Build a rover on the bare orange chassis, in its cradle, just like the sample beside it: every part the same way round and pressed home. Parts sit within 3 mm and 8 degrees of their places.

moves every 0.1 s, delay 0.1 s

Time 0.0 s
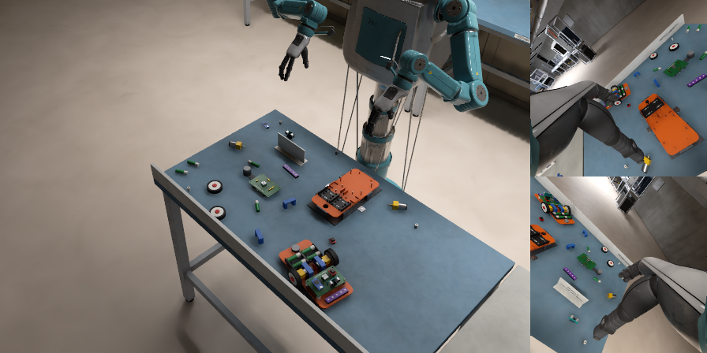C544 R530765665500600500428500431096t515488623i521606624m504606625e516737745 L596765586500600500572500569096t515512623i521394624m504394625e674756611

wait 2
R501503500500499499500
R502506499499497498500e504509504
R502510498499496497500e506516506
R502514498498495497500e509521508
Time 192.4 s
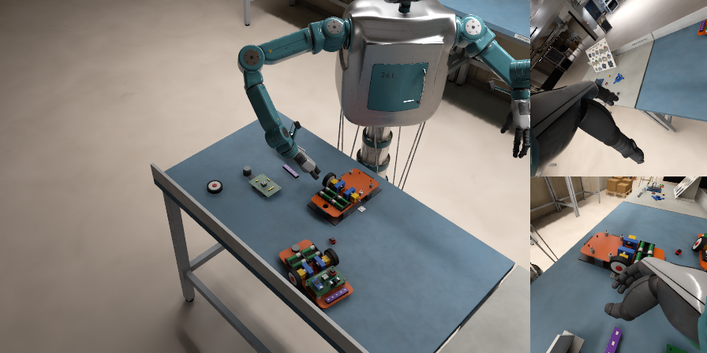C544 R544832603523584549567523429031t515524624i523569625m506570625e489740642 L695765562500600500496500600096t515512623i521394624m504394625e734762628

R497499503494482502500
R497499503493482501500
R497499504493481501500
R496499504493482501500
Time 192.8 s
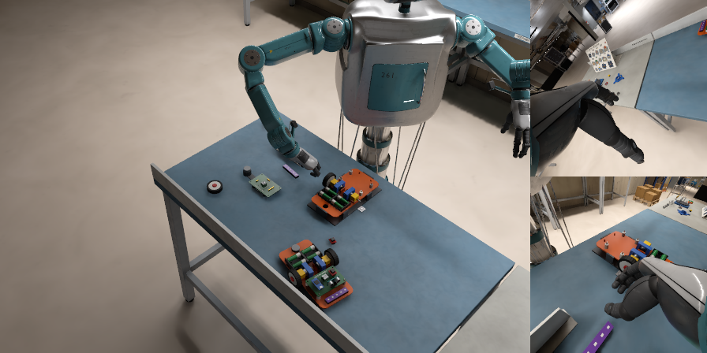C544 R542832604507589544583519447031t515524624i523569625m506570625e490740641 L695766562500600500496500600096t515512623i521394624m504394625e734762628

R496499504494482500500
R496500504494482499500
R496500504493482499500
R495500504493482499500
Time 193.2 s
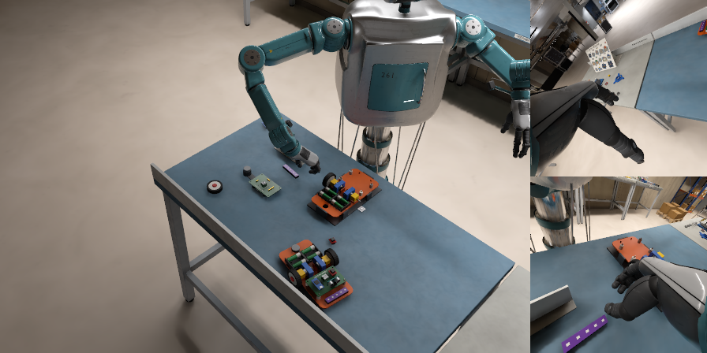C544 R539832605496594535594515470031t515524624i523569625m506570625e490740641 L695765562500600500496500600096t515512623i521394624m504394625e734762628

R494499504494482498500
R494499505494482498500
R494500505494482497500
R493500505494482497500
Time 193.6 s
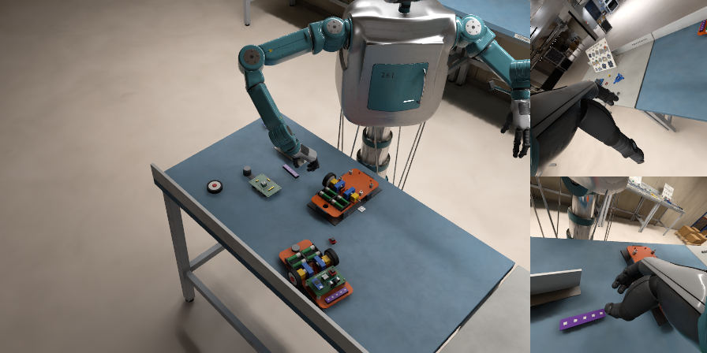C544 R537832607491597524599511495031t515524624i523569625m506570625e489740642 L695766562500600500496500600096t515512623i521394624m504394625e734762628

R492500505495482497500
R492500505495482496500
R492500505495482496500
R491500506495482496500
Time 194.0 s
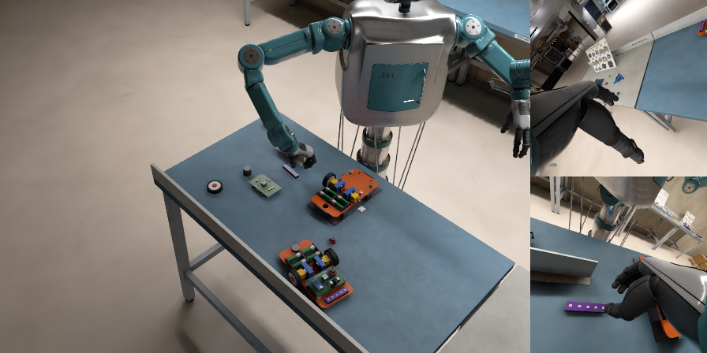C544 R534832608491599513597506521031t515524624i523569625m506570625e489740642 L695766562500600500496500600096t515512623i521394624m504394625e734762628

R490501506496482495500
R489502506496482494500
R489503506496482495500
R490505505497484496500
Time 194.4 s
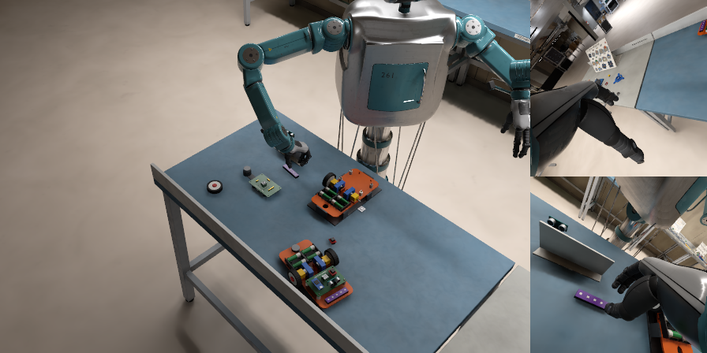C544 R530832611496600504589502546031t515524624i523569625m506570625e489740643 L695765562500600500496500600096t515512623i521394624m504394625e734762628

R492506504498488496500
R496504502499494498500
hold
hold
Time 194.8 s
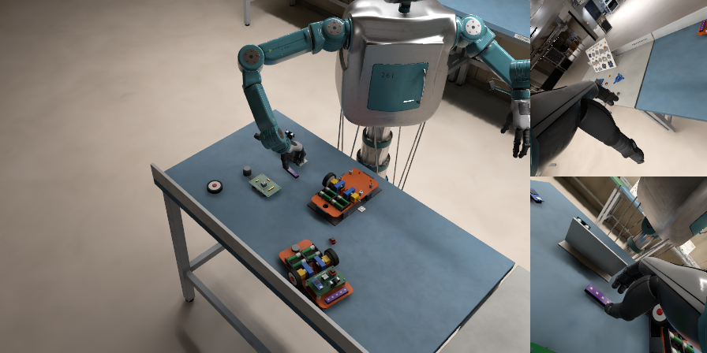C544 R527834612501600500579499561031t515524624i523569625m506570625e489740643 L695766562500600500496500600096t515512623i521394624m504394625e734762628

R500507502
R499514504501501500500
R499517505
R499517503500501500500t500502500i500498500m500498500
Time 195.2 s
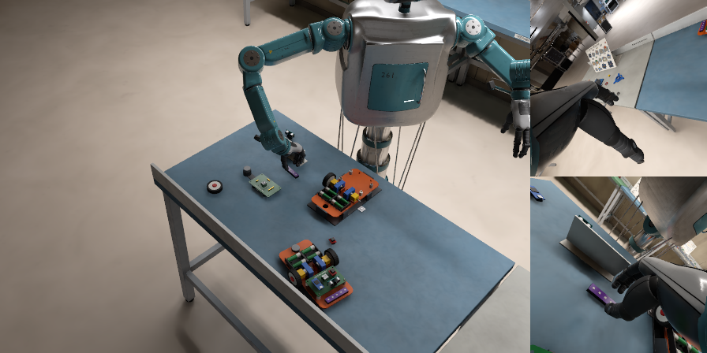C544 R526837613501600501579499561031t515524624i523569625m506570625e490742642 L695765562500600500496500600096t515512623i521394624m504394625e734762628

R500513502t500505500i500499500
R500508500t500502500
R500504500t500505499i500498500m500498500
Rt500499500i500499500m500499500
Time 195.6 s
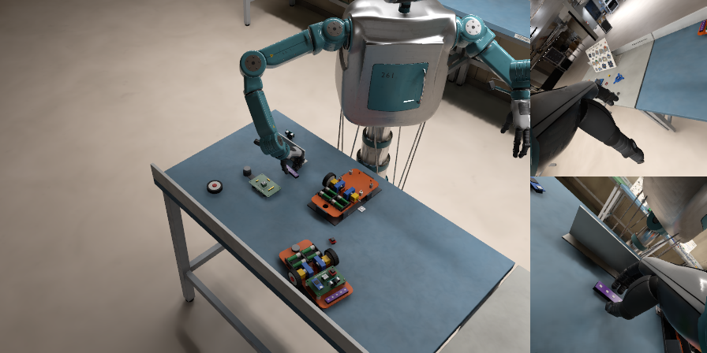C544 R526843614501600501580499560026t515527624i523568625m506568625e491744641 L695765562500600500496500600096t515512623i521394624m504394625e734762628

hold
R500500500t500500501i500498500m500498500
Rt500503500i500496500m500496500
Rt500504500m500496500
Rt500505500i500496500m500495500
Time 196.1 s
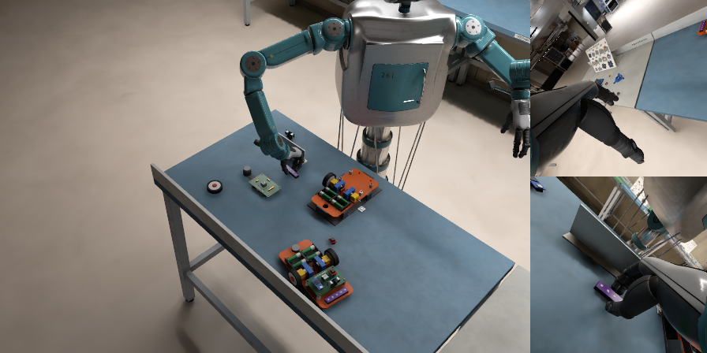C544 R526843614501600501580499560023t515528624i523566625m506565625e491745641 L695765562500600500496500600096t515512623i521394624m504394625e734762628

Rt500504500i500496500m500495500
Rt500504500i500496500m500495500
Rt500499500i500496500m501500500
Rt500501500i501500500m500499500
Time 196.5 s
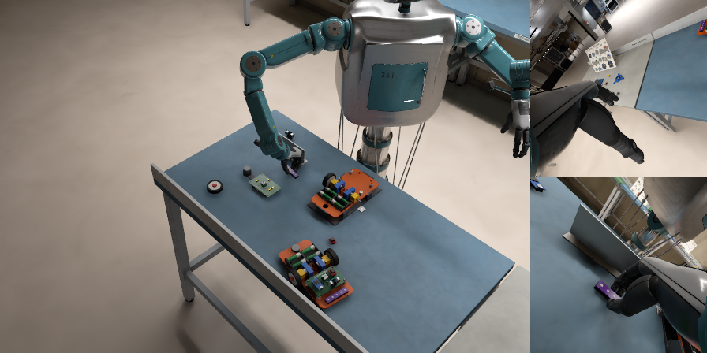C544 R526843614501600501580499560014t515532625i524561625m506560626e491745641 L695765562500600500496500600096t515512623i521394624m504394625e734762628

Rt501509497i500498499m500497498
Rt501517495i499495498m499493497
R500499500t502519493i498492497m499491496
R500493500t501517494
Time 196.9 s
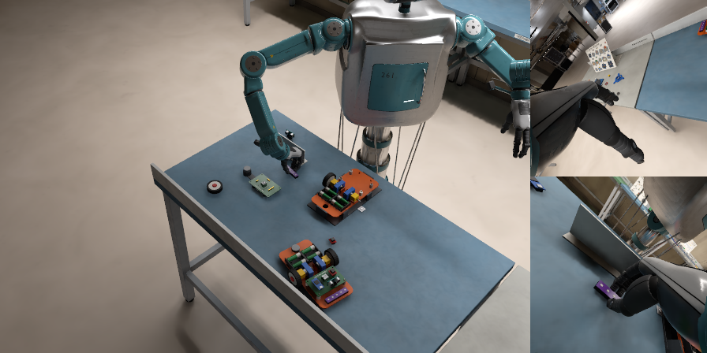C544 R526843614501600501580499560012t516533624i524561625m506560625e491745641 L695766562500600500496500600096t515512623i521394624m504394625e734762628

R500484500i499491497
R500472500i499491497m500491496
R501463499
R509462498
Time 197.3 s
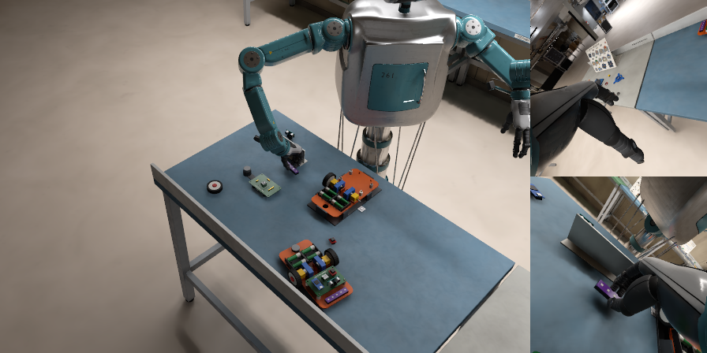C544 R526837614501600501580499560011t516534624i524560625m506560625e489741643 L695766562500600500496500600096t515512623i521394624m504394625e734762628

R519467496501499500500
R533476492501498500500
R546485489
R553492487500498500500e511509470
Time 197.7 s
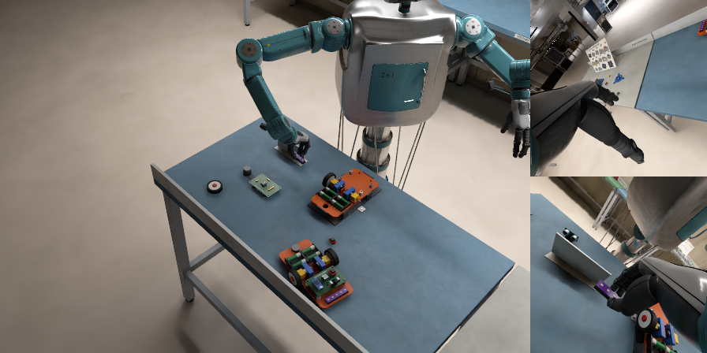C544 R534823612501600501579499561011t516534624i524560625m507560625e488737645 L695765562500600500496500600096t515512623i521394624m504394625e734762628

R555497487500498500500
R555500487500498499500
R555502488500498499500
R555504488500498499500
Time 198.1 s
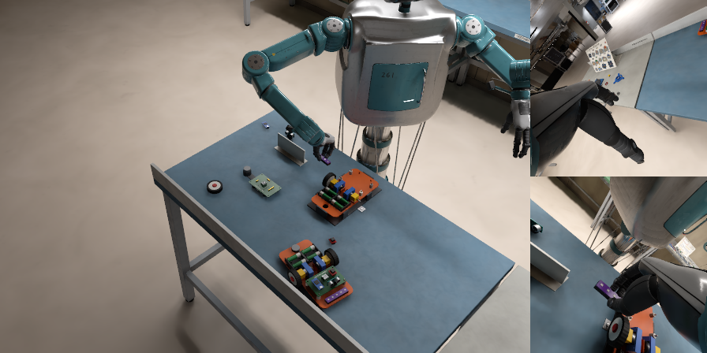C544 R557821607500600501577499564011t516534624i524560625m507560625e494742631 L695766562500600500496500600096t515512623i521394624m504394625e734762628

R554505487500498500500
R553507488500498500500
R551509488e536513467
R543513491499499499500
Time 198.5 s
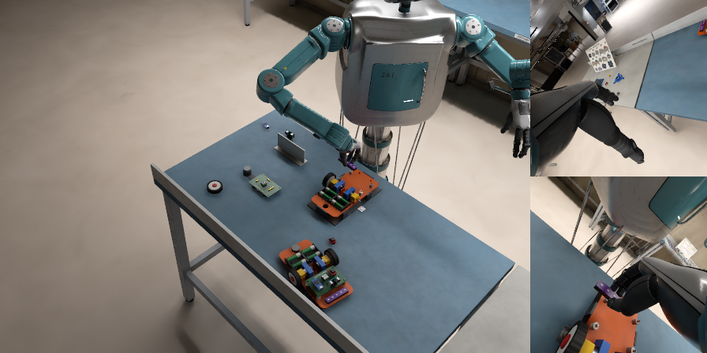C544 R581823601500600502575499566011t516534624i524560625m507560625e508750615 L695766562500600500496500600096t515512623i521394624m504394625e734762628

R532516493499498499500
R518516496
R507513498
R501508500
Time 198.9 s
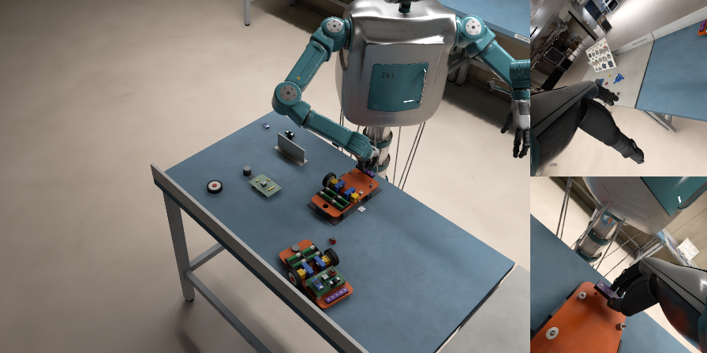C544 R595829598501600501573499568011t516534624i524560625m507560625e520756607 L695766562500600500496500600096t515512623i521394624m504394625e734762628

hold
hold
hold
R499501500
R499503500
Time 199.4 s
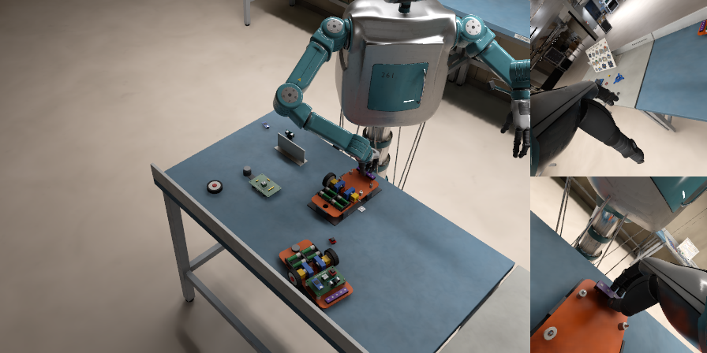C544 R595831598501600501574498568011t516534624i524560625m507560625e520757607 L695765562500600500496500600096t515512623i521394624m504394625e734762628

R499505500
R500506500
R500506500
R500506500
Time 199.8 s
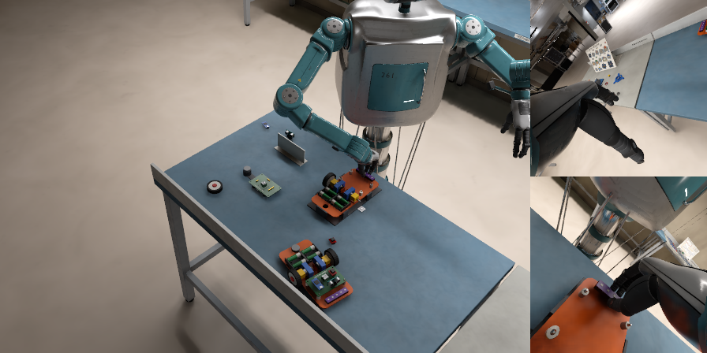C544 R595833598501600501574498568011t516534624i524560625m507560625e521757607 L695766562500600500496500600096t515512623i521394624m504394625e734762628

hold
hold
hold
hold
R499501500t501512496i499493498m499493497
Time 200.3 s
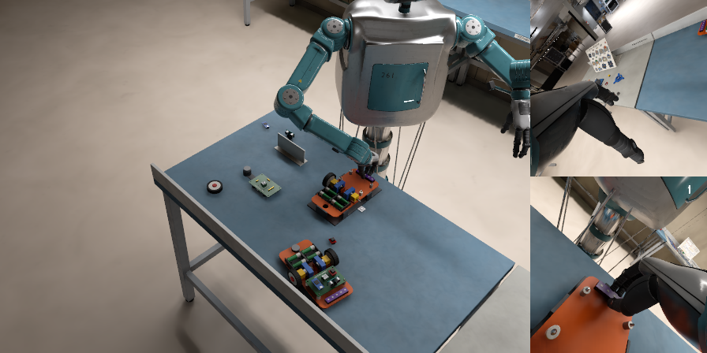C544 R595834598501600501574498568011t515534624i524560625m507560625e521758607 L695766562500600500496500600096t515512623i521394624m504394625e734762628

Rt500504499i499498499m500498499
Rt500499500i500501500m500501500
Rt500499500i500502500m500501500
Rt500498500i500502500m500502500
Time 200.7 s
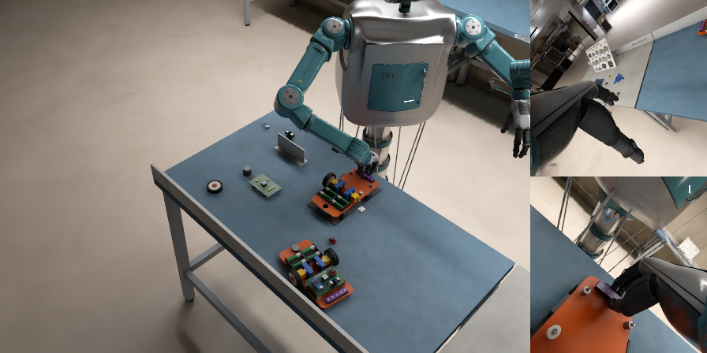C544 R595835598501600501574498568014t515533624i524561625m507561625e521758607 L695766562500600500496500600096t515512623i521394624m504394625e734762628

R500500500t500498500i500502500m500502500
Rt500497500i500503500m500503500
Ri500502500
Rm500502500
Rt501498500i500501500
R500499500
